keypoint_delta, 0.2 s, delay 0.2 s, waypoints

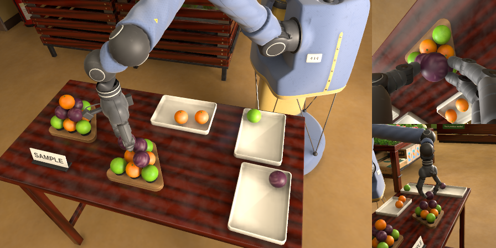R -221 646 549, 1 100 -1, -43 1 90, 44, tips 0 -34 176, 15 33 178, -15 32 178. Base. Camera 833, -4 73 68, 100 6 0

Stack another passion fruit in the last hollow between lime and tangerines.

R476505502491500512503500487t500507499i500494498m500495499 B500501500
